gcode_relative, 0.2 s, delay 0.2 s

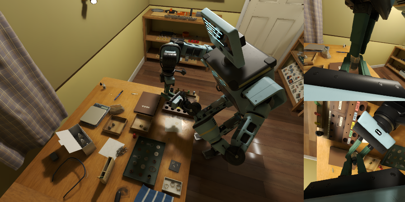R 546 13 211, 0 0 -100, 4 100 0, 15. L 557 3 176, 59 -81 -1, -81 -59 -2, 22. Base. Camera 806 665 843, -17 -67 -72, -97 25 0

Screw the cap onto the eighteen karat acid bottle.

T1 G91 G1 X0.7 Y-0.3 Z0.3 A0.0 B-0.1 C-22.8 S0.0
T2 G91 G1 X0.0 Y0.0 Z0.0 A0.0 B0.0 C0.0 S12.3
